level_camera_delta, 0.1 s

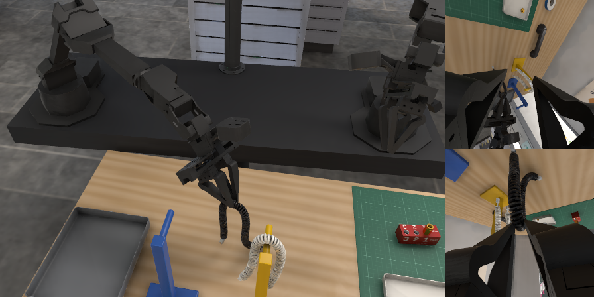R 18 575 471, 49 71 -51, 54 21 81, 14. L 284 452 491, -31 79 -52, -14 -58 -80, 38. Camera 740, 0 68 73, 100 0 0

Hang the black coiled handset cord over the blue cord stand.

R485465501492487504490 L500500500500500500500
